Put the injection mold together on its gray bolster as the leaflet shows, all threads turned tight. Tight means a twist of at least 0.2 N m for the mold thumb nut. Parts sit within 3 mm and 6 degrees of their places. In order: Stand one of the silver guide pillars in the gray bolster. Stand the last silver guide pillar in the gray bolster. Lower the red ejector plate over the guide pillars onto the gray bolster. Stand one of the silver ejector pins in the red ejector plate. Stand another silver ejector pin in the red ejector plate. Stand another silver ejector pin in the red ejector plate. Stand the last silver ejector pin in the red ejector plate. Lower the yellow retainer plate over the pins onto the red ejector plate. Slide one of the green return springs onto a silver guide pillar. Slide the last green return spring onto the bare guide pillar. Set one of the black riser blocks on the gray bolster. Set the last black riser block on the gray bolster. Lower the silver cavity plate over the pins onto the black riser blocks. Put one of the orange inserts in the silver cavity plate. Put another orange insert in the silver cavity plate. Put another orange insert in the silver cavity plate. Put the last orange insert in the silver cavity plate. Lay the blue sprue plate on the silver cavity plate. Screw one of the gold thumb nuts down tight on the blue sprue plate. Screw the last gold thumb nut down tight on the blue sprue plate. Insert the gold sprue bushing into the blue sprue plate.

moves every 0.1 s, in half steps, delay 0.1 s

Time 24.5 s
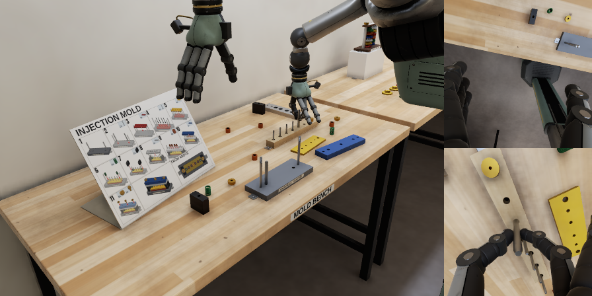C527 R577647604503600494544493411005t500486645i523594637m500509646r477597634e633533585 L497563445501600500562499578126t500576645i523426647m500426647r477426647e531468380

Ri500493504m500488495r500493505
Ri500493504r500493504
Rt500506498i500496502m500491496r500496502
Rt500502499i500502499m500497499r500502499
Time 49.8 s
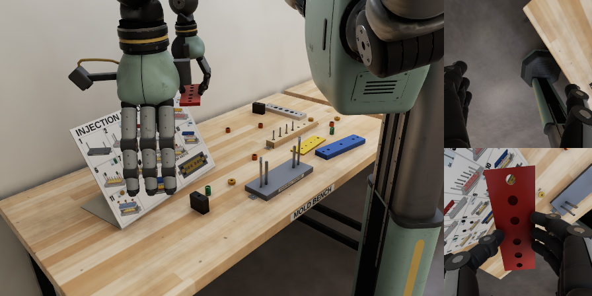C527 R479583509502600500600498501036t500472645i523525647m500526647r477526647e516489569 L480563364501600501498499600126t500576645i523426647m500426647r477426647e548469336

B498510479
B498516468
B498521458
B497525449
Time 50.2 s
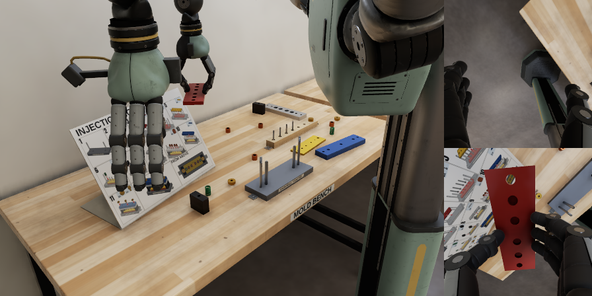C527 R483583512502600500600498495036t500472645i523525647m500526647r477526647e524489569 L476563367501600500504500600126t500576645i523426647m500426647r477426647e542469334

B497528441
B497531435
B497535429
B497536426
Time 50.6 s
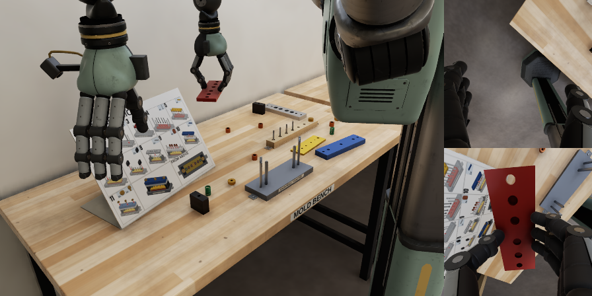C527 R496583517502600499597498478036t500472645i523525647m500526647r477526647e546489566 L463563376501600500522499598126t500576645i523426647m500426647r477426647e523469332

B497537422
B497537421
B496537423
B496536426
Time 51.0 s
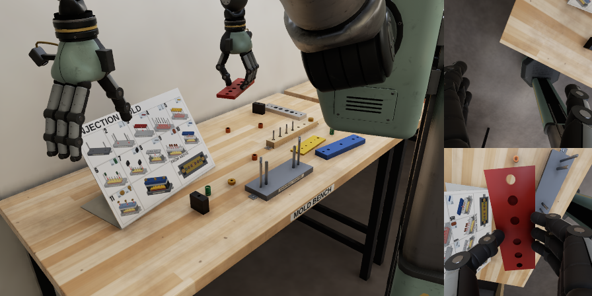C527 R514583520502600499590498456036t500472645i523525647m500526647r477526647e575489556 L450563391501600500544499590126t500576645i523426647m500426647r477426647e497469335

B497533432
B498530437
B497527444
B497524451
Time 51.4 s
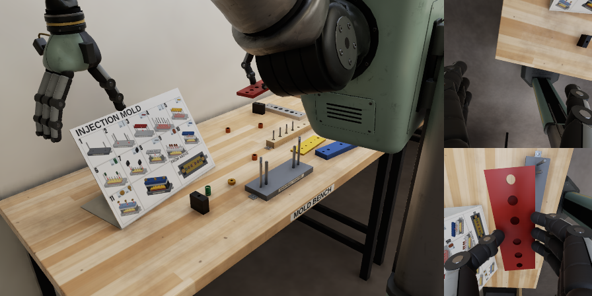C527 R531583519501600499578498438036t500472645i523525647m500526647r477526647e598489542 L440563406501600500562499579126t500576645i523426647m500426647r477426647e475469342

B498519461
B499513472
B499508483
B499503492
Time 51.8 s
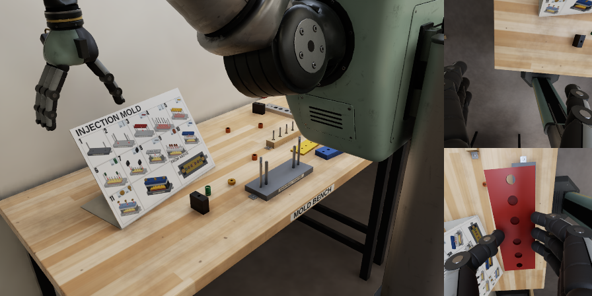C527 R540583517501600499570498428036t500472645i523525647m500526647r477526647e610489532 L436563416501600500571499570126t500576645i523426647m500426647r477426647e463469348

hold
hold
R503498499
hold
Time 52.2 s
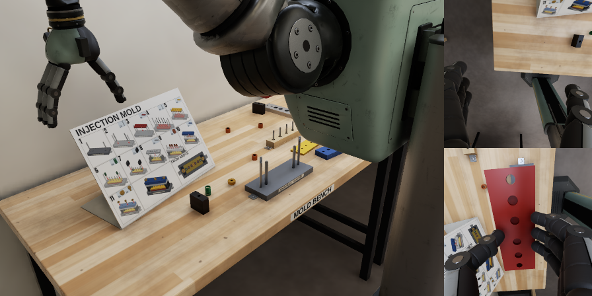C527 R542583518501600499569498427036t500472645i523525647m500526647r477526647e611489530 L437563418501600500572499569126t500576645i523426647m500426647r477426647e462469349

hold
hold
hold
hold
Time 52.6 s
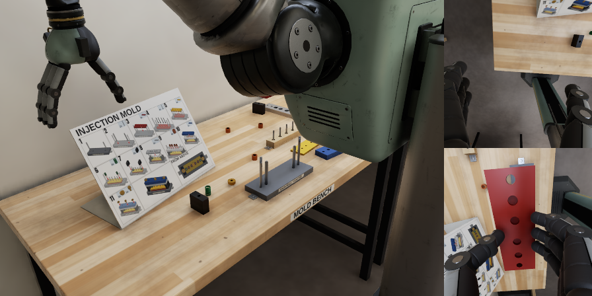C527 R542583517501600499569498428036t500472645i523525647m500526647r477526647e611489530 L436563418501600500572499569126t500576645i523426647m500426647r477426647e462469349

R503524499
R501556496
R501582496
R499594497e470546520
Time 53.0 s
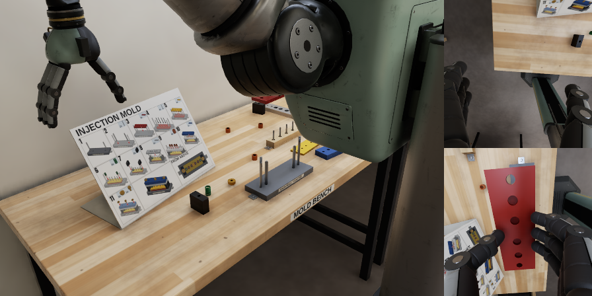C527 R542590517501600499569498427036t500472645i523525647m500526647r477526647e609492532 L437563418501600500572499569126t500576645i523426647m500426647r477426647e462469349

R500600496499502502500e467548517
R502600494e473562519
R502600494e477576521
R501596496e480582518
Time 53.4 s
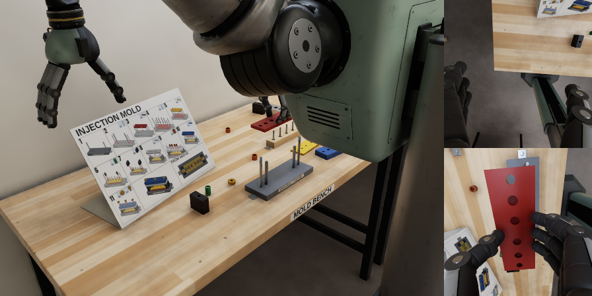C527 R542612517501600498568498427036t500472645i523525647m500526647r477526647e603504536 L436563418501600500572499569126t500576645i523426647m500426647r477426647e462469349

R501576498e487572512
R503554499
R503524499
hold
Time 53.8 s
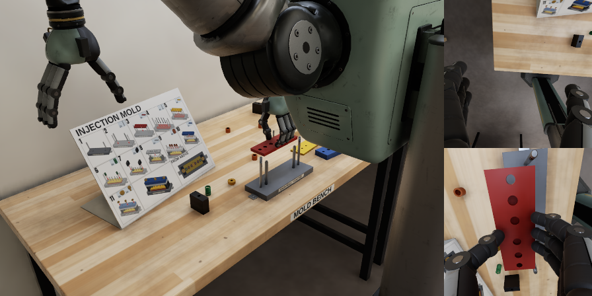C527 R542630517501600498568498427036t500472645i523525647m500526647r477526647e600519539 L436563418501600500572499569126t500576645i523426647m500426647r477426647e462469349

R501496496
hold
R501498496
R509498489
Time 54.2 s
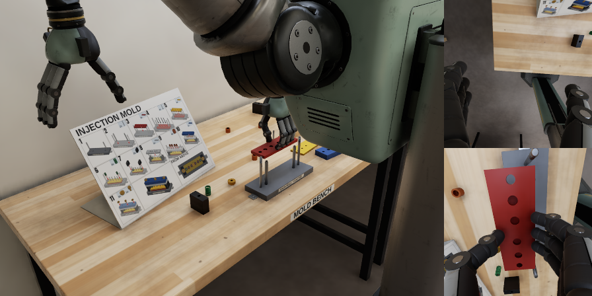C527 R542631516501600499568498427036t500472645i523525647m500526647r477526647e600520539 L436563418501600500572499569126t500576645i523426647m500426647r477426647e462469349

R518500477
R522500472
R521500474498500499500
R513500484
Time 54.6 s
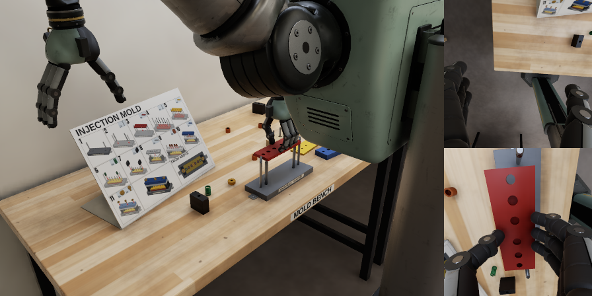C527 R544631513501600499568498427036t500472645i523525647m500526647r477526647e601520539 L436563418501600500572499569126t500576645i523426647m500426647r477426647e462469349

R505502493
R501502498
hold
hold
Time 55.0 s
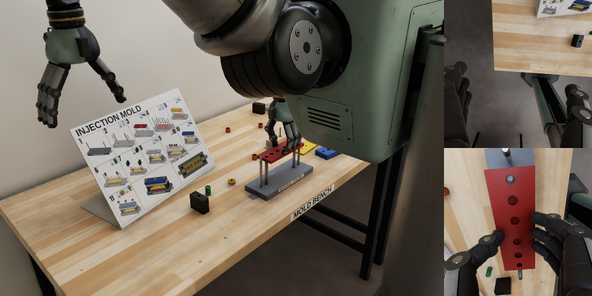C527 R546632510501600498568497427036t500472645i523525647m500526647r477526647e601521540 L436563418501600500572499569126t500576645i523426647m500426647r477426647e462469349

hold
R503496499501498503500
hold
R503502499
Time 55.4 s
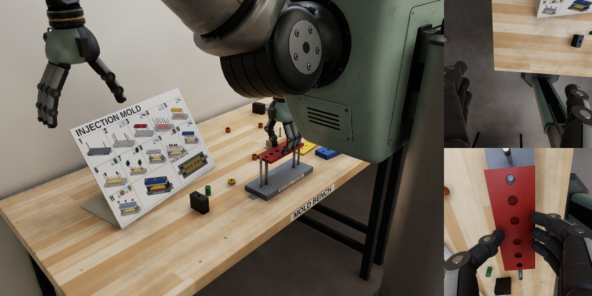C527 R546632511501600498569498427036t500472645i523525647m500526647r477526647e601521540 L436563418501600500572499569126t500576645i523426647m500426647r477426647e462469349

R503506499
R503508499
R503508499
hold
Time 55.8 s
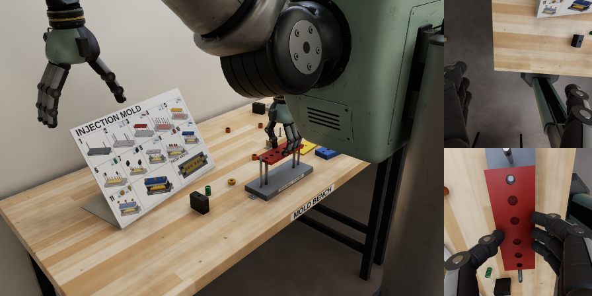C527 R546634511500600498569498427036t500472645i523525647m500526647r477526647e601522540 L436563418501600500572499569126t500576645i523426647m500426647r477426647e462469349

hold
hold
R500514500
R500532500e493530501
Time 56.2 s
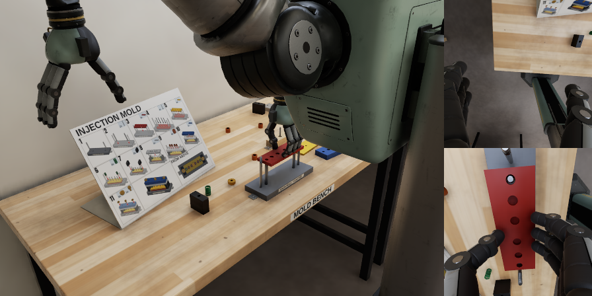C527 R546634511500600498569498427036t500472645i523525647m500526647r477526647e601523540 L436563418501600500572499569126t500576645i523426647m500426647r477426647e462469349

R501538498e497544503
R503538499
R503538499
R503536499
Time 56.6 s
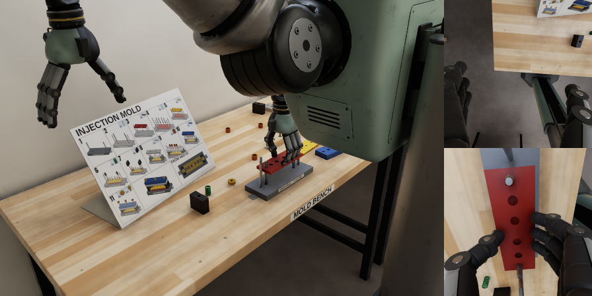C527 R546643511501600498569498427036t500472645i523525647m500526647r477526647e600530540 L436563418501600500572499569126t500576645i523426647m500426647r477426647e462469349

R503536499
R501534498
R501526498
R501514498
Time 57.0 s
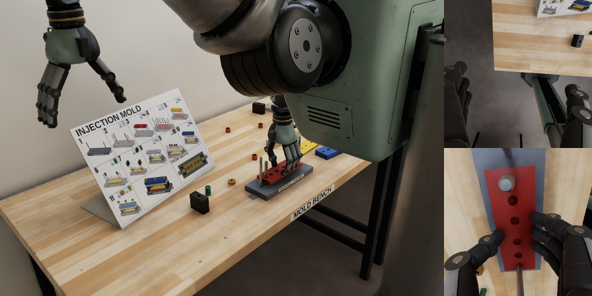C527 R546651511501600498569498427036t500472645i523525647m500526647r477526647e598535540 L436563418501600500572499569126t500576645i523426647m500426647r477426647e462469349

R501506498
hold
hold
hold
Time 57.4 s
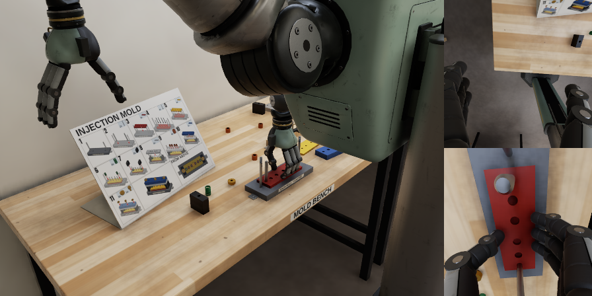C527 R546654511501600498569498427036t500472645i523525647m500526647r477526647e598537539 L436563418501600500572499569126t500576645i523426647m500426647r477426647e462469349

hold
Rt500521492i500491498r500491498
Rt500514497i500499501m500494500r500499501
Rt500494505i500523504m500510503r500527504
Rt500467505i500561493m500533503r500556495
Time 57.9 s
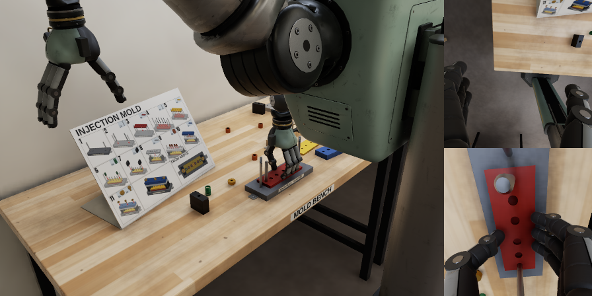C527 R546654511501600498569498427036t500473645i523526648m500526647r477526647e598537539 L436563418501600500572499569126t500576645i523426647m500426647r477426647e462469349

Rt500453501i500571482m500540500r500568483
Rm500532497r500550479
Rt500475495m500521496
Rt500487495i500510492r500510492
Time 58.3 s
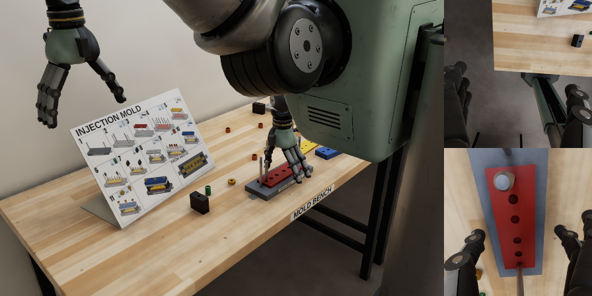C527 R546653511501600498569498427108t500437650i523593637m500563649r477593637e598537539 L436563418501600500572499569126t500576645i523426647m500426647r477426647e462469349

Rt500492496r500507494
R503494499t500497498m500499499r500505495
R504470500t500503499m500494500
R505440504t500507500m500492500r500501499
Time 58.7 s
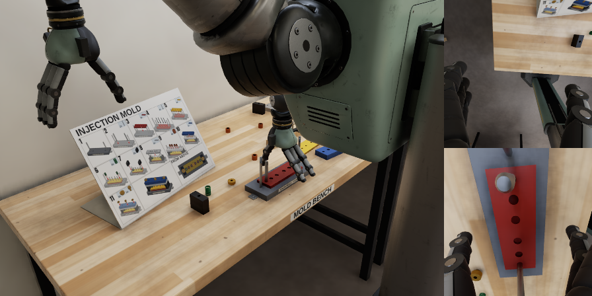C527 R546653511501600498569498427126t500426645i523602629m500573647r477602630e598537539 L436563418501600500572499569126t500576645i523426647m500426647r477426647e462469349

R506418517500502500500t500510500m500491500e525448503
R510410534498504499500t500510499m500490499e536440502
R518418552498506499500t500509499m500490499
R524430570499506497500t500507500m500490500
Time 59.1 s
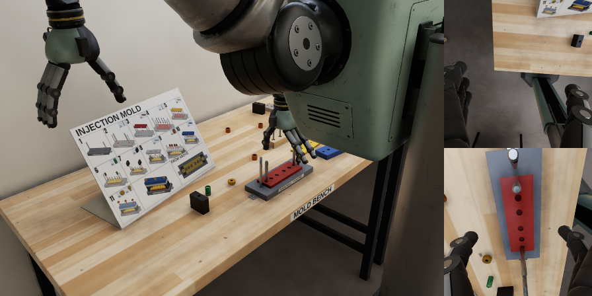C527 R547637515500600498568498426108t500436645i523603629m500561647r477603629e605526540 L436563418501600500572499569126t500576645i523426647m500426647r477426647e462468349

R526448586499508497500t500506500m500490500
R525466592498510499500t500506500m500489500
R528480597498510499500t500507500m500488500
R528488597499510497500t500508500m500488500
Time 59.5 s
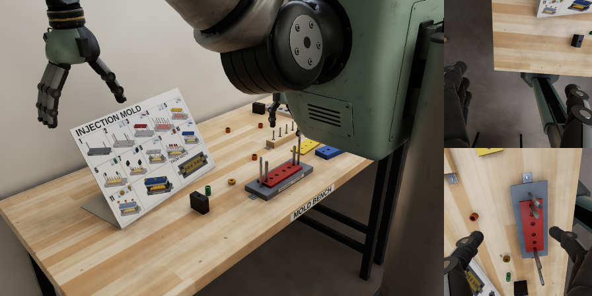C527 R552626533501600496563496422088t500443645i523603629m500549647r477603629e617520539 L437563418501600500572499569126t500576645i523426647m500426647r477426647e461468349

R529494598499510497500t500509500m500488500
R529498600499510497500t500509500m500488500
R528500597499510497500t500509500m500488500e487496501
R528500597501510498500t500509500m500488500e478494502
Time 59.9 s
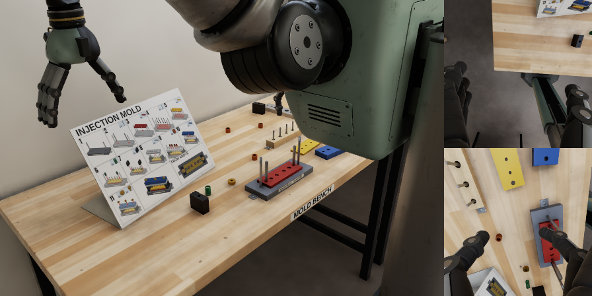C527 R559624555502600494557494418065t500452645i523603629m500535647r477603629e621521538 L437563418501600500572499569126t500576645i523426647m500426647r477426647e462468349

R526500597501510498500t500509500m500488500
R528506597498512499500t500509500m500489500
R528518596498510499500t500510500m500495500
R525528592501510498500t500511500m500496500
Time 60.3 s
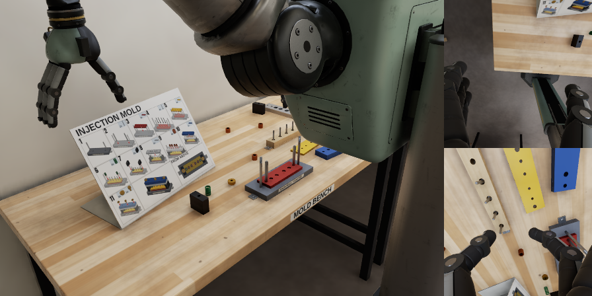C527 R565625577503600492550492414042t500461645i523603629m500521647r477603629e615521539 L437563418501600500572500569126t500576645i523426647m500426647r477426647e462469349

R521546582501510498500t500512500
R518564563501508498500t500513499
R510564534t500503499m500496499
R504552510t500509497i500496503m500485495r500496503e463556491
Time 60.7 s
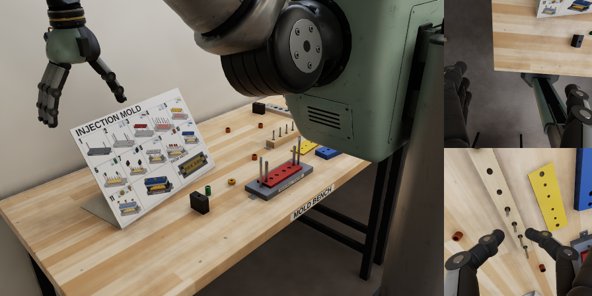C527 R571635595504600491544490411026t500474645i523603629m500517647r477603629e599531540 L437563418501600500572500569126t500576645i523426647m500426647r477426647e462469349

R503526499t500503500i500500499m500501500r500499500e483534495
Rt500504500i500501499r500501499e493512497
Rt500499501m500506502
Rt500502501m500503501
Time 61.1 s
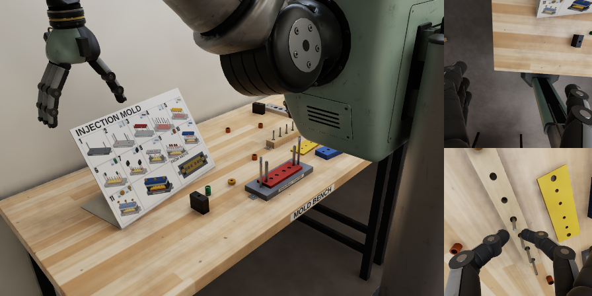C527 R571643596504600492544491411017t500479644i523601630m500513646r477601630e595538539 L437563418501600500572500569126t500576645i523426647m500426647r477426647e462469348

hold
R498502499t500502500
R498508499502500501500m500501500
R499524497
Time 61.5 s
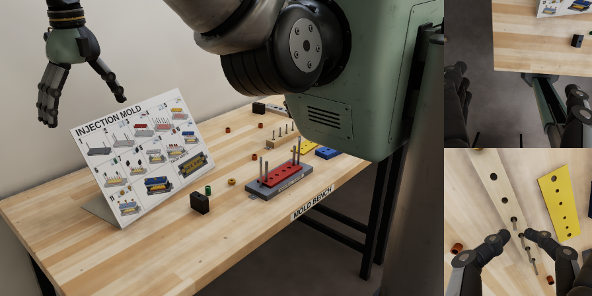C527 R571643597504600492544491411018t500481645i523603629m500516647r477603629e595538539 L437563418501600500572499569126t500576645i523426647m500426647r477426647e462469349

R501538496
R501536498
R501522498
R501508496
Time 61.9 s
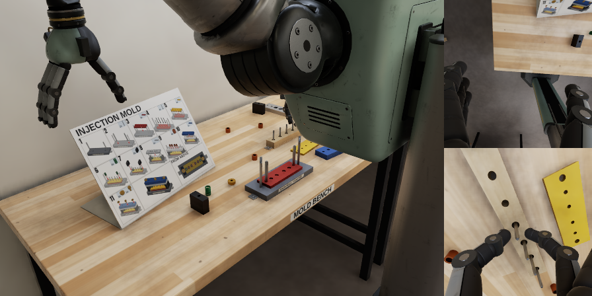C527 R571650597504600492544492411018t500481645i523603629m500517647r477603629e591544538 L437563418501600500572500569126t500576645i523426647m500426647r477426647e462469349

hold
hold
Rt500502500m500498500
Rt500505500m500495500
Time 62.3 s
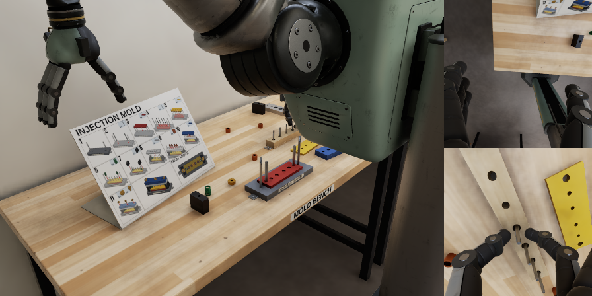C527 R571651597504600493544492411018t500481645i523603629m500517647r477603629e591545537 L437563418501600500572499569126t500576645i523426647m500426647r477426647e462469349

hold
Rt500505500m500495500
Rt500505500m500495500
Rt500505500m500495500
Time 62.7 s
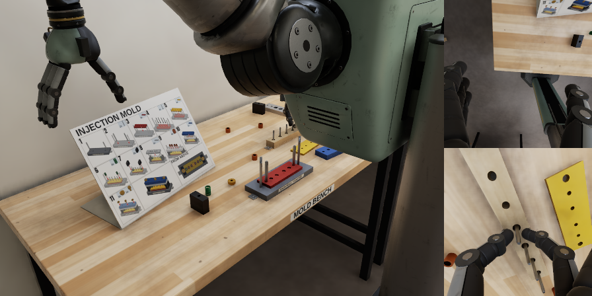C527 R571651597504600493544492411009t500485645i523603629m500512647r477603629e591545537 L437563418501600500572499569126t500576645i523426647m500426647r477426647e462469349

Rt500505500m500495500
Rt500501500m500498500
Rt500503498i500498502m500494497r500498502
Rt500506497i500494505m500489494r500494505
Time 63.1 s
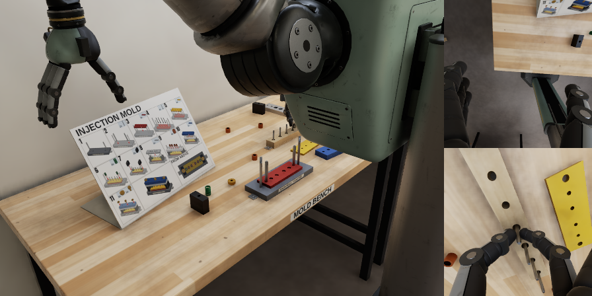C527 R571651597504600493544492411003t500489645i523603629m500509647r477603629e591545537 L437563418501600500572499569126t500576645i523426647m500426647r477426647e462469349

Rt500508496i500494505m500488494r500494505
Ri500494505m500488495r500494505
Rt500508497i500494505r500494505
Ri500493505r500493505
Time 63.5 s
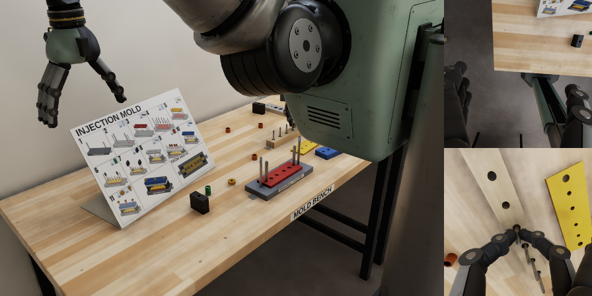C527 R571651597504600493544492411001t500489645i523596634m500508646r477596634e591545537 L437563418501600500572499569126t500576645i523426647m500426647r477426647e462469349

Ri500493505r500493505
Ri500493504r500493504
Ri500493504r500493504
Ri500494504r500494504
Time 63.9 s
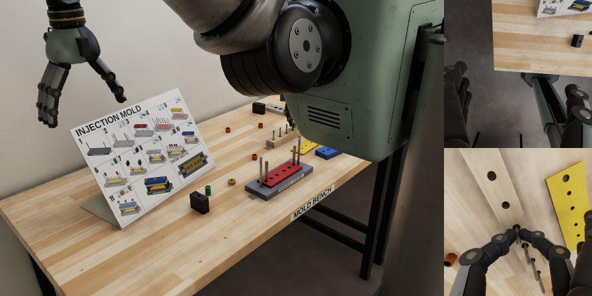C527 R571651597504600493544492411001t500489645i523588640m500508646r477588640e591545537 L437563418501600500572499569126t500576645i523426647m500426647r477426647e462469349

R502496494i500493503r500493503
hold
Ri500498501r500498501
Ri500497501r500497501
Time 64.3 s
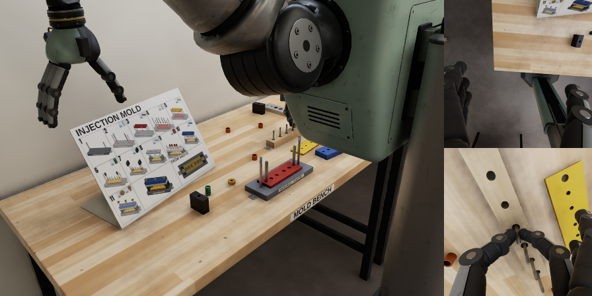C527 R571651597504600493544492411001t500489645i523580644m500508646r477580644e592544538 L437563418501600500572499569126t500576645i523426647m500426647r477426647e462469349

hold
R501492496
R501484496
R501478496
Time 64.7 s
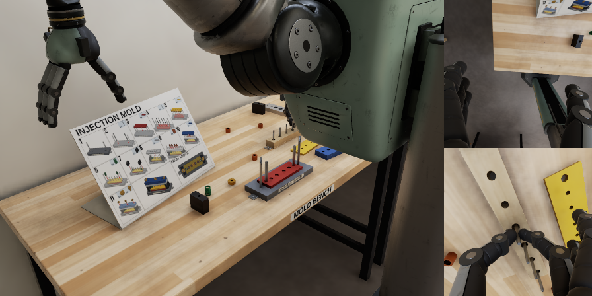C527 R571650597504600493544492411001t500489645i523577645m500508646r477577645e592544538 L437563418501600500572499569126t500576645i523426647m500426647r477426647e462469349

R501474496
R501474496
R501476496
R500466494
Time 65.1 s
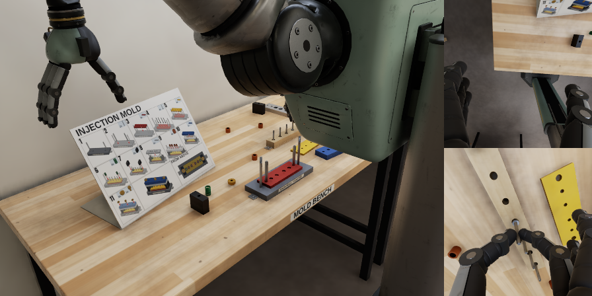C527 R570645597504600493544492411001t500489645i523577645m500508646r477577645e594540539 L437563418501600500572499569126t500576645i523426647m500426647r477426647e462469349

R500448489
R493432474
R487426447
R479432425
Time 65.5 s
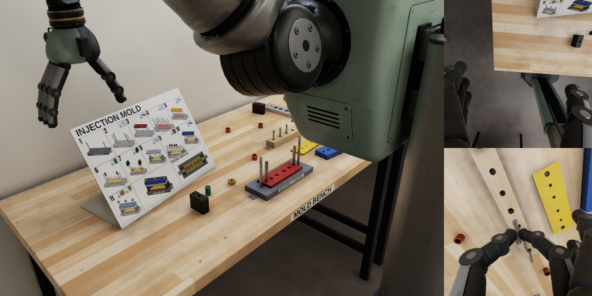C527 R569634593503600493544492410001t500489645i523577645m500508646r477577645e601532540 L436563418501600500572500569126t500576645i523426647m500426647r477426647e462469349

R474452410
R469470401
R468482399
R466490398
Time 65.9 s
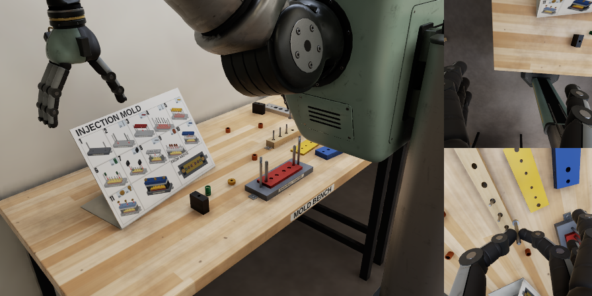C527 R562625573503600493544492410001t500489645i523577645m500508646r477577645e615525539 L437563418501600500572499569126t500576645i523426647m500426647r477426647e462469349

R468496397
R468498397
R468498399e482488501
R468500397e471478501
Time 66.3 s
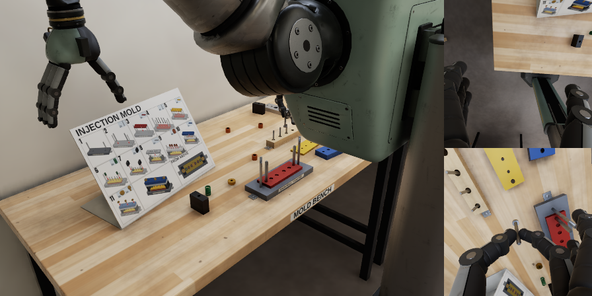C527 R554624551503600493544492410001t500489645i523577645m500508646r477577645e618525539 L437563418501600500572500569126t500576645i523426647m500426647r477426647e462469349

R468498397
R468500397
R468504399
R469512401497500501500
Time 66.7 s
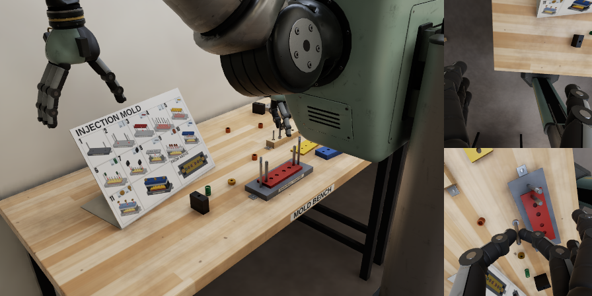C527 R546624529503600493544492410001t500490645i523577645m500508646r477577645e612522540 L436563418501600500572499569126t500576645i523426647m500426647r477426647e462469349

R469520401
R470536408e431522496
R476556421
R483564446
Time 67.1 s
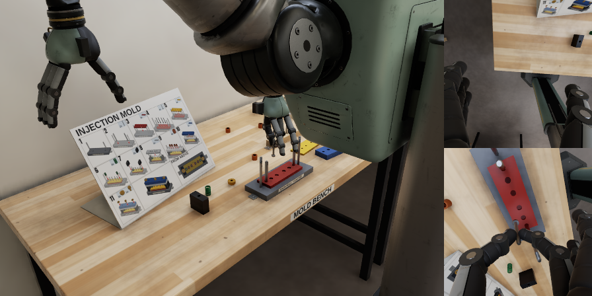C527 R539631508503600492544491410001t500490645i523577645m500508646r477577645e599526540 L436563418501600500572500569126t500576645i523426647m500426647r477426647e462469349

R495558476e476550495
R502542494
R504518500
hold
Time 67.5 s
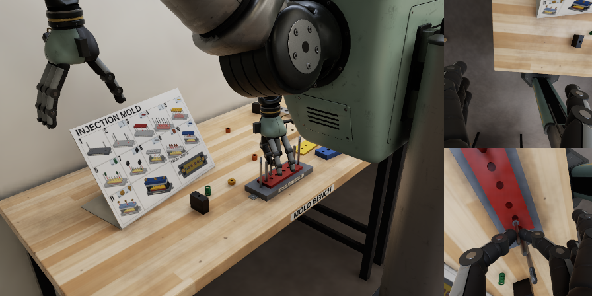C527 R537642503503600492543491410001t500490645i523577645m500508646r477577645e592535539 L436563418501600500572499569126t500576645i523426647m500426647r477426647e462469349

hold
hold
R500498500
R500500500
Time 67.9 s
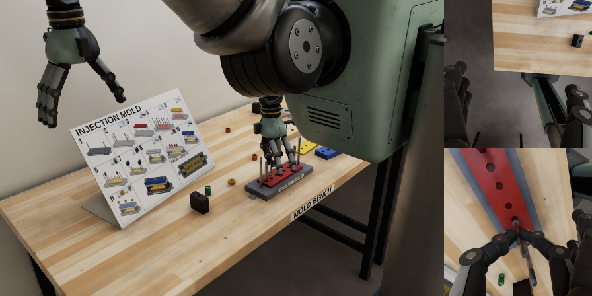C527 R537642503503600492544491410001t500490645i523577645m500508646r477577645e592536539 L436563418501600500572499569126t500576645i523426647m500426647r477426647e462469349

R500508500498500499500
R502514501
R503510499
hold
